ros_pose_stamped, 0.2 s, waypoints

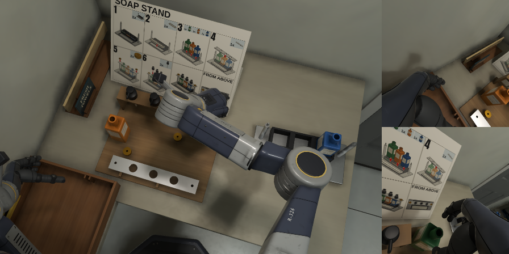R 560 -88 169, 0 0 -100, 70 -72 0, 59, tips 15 10 124, 24 84 125, 7 84 125, -10 40 66, -21 39 60. L 340 304 197, 36 -56 -75, -44 -81 39, 96, tips 15 12 123, 21 -106 124, 4 -106 125, -13 -107 122, -28 -104 102. Base. Camera 173 -94 1072, 35 5 -94, 11 -99 -1
right_pose: {position: {x: 0.5595, y: -0.0878, z: 0.1685}, orientation: {x: 0.927, y: 0.375, z: -0.001, w: 0.001}}
right_gripper: {position: 0.0589}
right_thumb: {thumb_x: 0.0149, thumb_y: 0.0097, thumb_z: 0.1245}
right_index: {index_x: 0.0237, index_y: 0.0836, index_z: 0.1254}
right_middle: {middle_x: 0.0066, middle_y: 0.0837, middle_z: 0.1251}
right_ring: {ring_x: -0.0098, ring_y: 0.0404, ring_z: 0.0660}
right_little: {little_x: -0.0212, little_y: 0.0387, little_z: 0.0596}
left_pose: {position: {x: 0.3401, y: 0.3037, z: 0.1971}, orientation: {x: 0.919, y: -0.171, z: 0.245, w: 0.258}}
left_gripper: {position: 0.0960}
left_thumb: {thumb_x: 0.0151, thumb_y: 0.0120, thumb_z: 0.1231}
left_index: {index_x: 0.0211, index_y: -0.1057, index_z: 0.1242}
left_middle: {middle_x: 0.0040, middle_y: -0.1062, middle_z: 0.1253}
left_ring: {ring_x: -0.0125, ring_y: -0.1069, ring_z: 0.1215}
left_little: {little_x: -0.0281, little_y: -0.1044, little_z: 0.1022}
base: {forward: 0.0000, left: 0.0000, turn_left: 0.000}

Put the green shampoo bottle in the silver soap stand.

right_pose: {position: {x: 0.5597, y: -0.0898, z: 0.1550}, orientation: {x: 0.927, y: 0.375, z: -0.002, w: 0.001}}
right_gripper: {position: 0.0591}
right_thumb: {thumb_x: 0.0150, thumb_y: 0.0098, thumb_z: 0.1245}
right_index: {index_x: 0.0237, index_y: 0.0831, index_z: 0.1254}
right_middle: {middle_x: 0.0066, middle_y: 0.0839, middle_z: 0.1252}
right_ring: {ring_x: -0.0098, ring_y: 0.0404, ring_z: 0.0657}
right_little: {little_x: -0.0206, little_y: 0.0388, little_z: 0.0590}
left_pose: {position: {x: 0.3401, y: 0.3038, z: 0.1970}, orientation: {x: 0.919, y: -0.171, z: 0.245, w: 0.258}}
base: {forward: 0.0000, left: 0.0001, turn_left: 0.000}
